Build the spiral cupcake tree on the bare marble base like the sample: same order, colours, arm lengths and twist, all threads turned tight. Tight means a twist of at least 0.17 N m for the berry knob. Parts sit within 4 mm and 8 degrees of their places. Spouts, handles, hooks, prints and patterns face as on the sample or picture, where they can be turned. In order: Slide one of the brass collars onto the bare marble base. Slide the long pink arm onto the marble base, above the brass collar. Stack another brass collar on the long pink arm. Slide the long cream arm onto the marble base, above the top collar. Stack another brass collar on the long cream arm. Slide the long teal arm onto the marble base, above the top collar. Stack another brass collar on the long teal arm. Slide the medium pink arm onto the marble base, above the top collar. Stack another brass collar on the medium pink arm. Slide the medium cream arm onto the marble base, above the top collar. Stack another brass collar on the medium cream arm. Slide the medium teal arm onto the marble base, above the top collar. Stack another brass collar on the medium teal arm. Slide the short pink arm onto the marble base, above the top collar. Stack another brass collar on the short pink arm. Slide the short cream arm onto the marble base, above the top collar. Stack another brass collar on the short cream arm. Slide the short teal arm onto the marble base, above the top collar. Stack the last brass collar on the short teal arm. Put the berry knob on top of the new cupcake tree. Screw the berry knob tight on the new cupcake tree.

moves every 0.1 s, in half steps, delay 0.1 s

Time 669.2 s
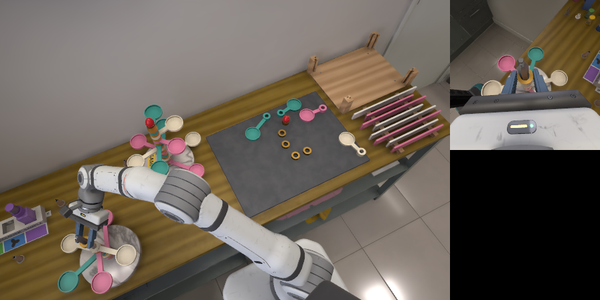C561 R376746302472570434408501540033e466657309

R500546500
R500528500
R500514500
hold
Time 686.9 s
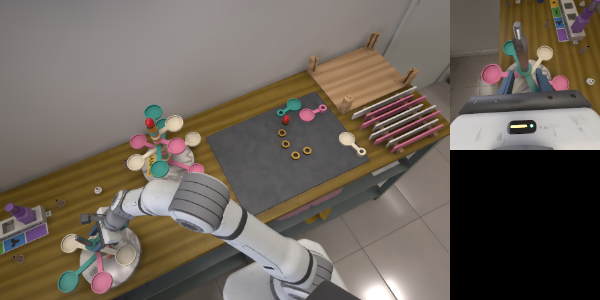C561 R381750305436571470458500591045e479642300

R590470543500498500500
R601480553499496499500
R601492555
R602502557501496499500
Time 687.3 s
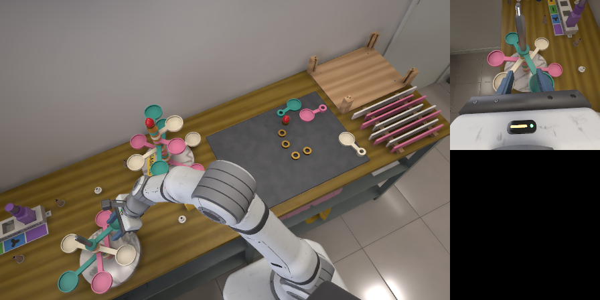C561 R398744314436570469457500590048e491634302

R602506557501496499500
R602510557500494500500
R601514558
R601518558500496500500
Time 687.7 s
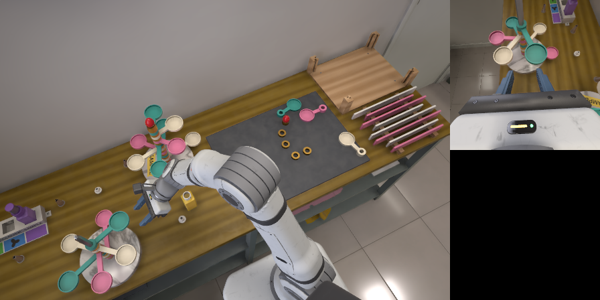C561 R416744323437571468455500589048e501631307

R601518558501496499500
R599520557500494497500
R599520557499494499500
R601520558500494500500
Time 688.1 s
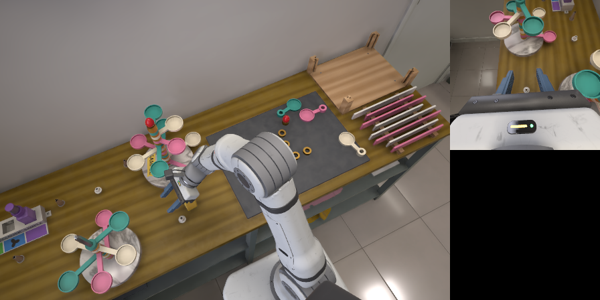C561 R436747335437570467453500588048e509631315

R601520558
R601520558501496499500
R599520557500494497500
R600520560
